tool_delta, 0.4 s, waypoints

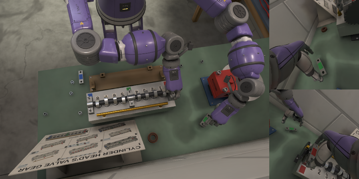R 179 721 283, 0 100 0, 19 0 -98, 47, tips 16 5 125, 15 88 126, 6 45 63, -10 43 55. L 366 797 177, 0 100 0, 67 0 74, 60, tips 15 4 124, 15 -98 125, 6 -43 74, -10 -40 66. Base. Camera 868, 2 93 36, 100 -3 0

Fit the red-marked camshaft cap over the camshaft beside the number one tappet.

R500500504500500500485t501517500i500483499m500500500r500500500 L500500500500500500499t500499500i500501500m500500499r500500500
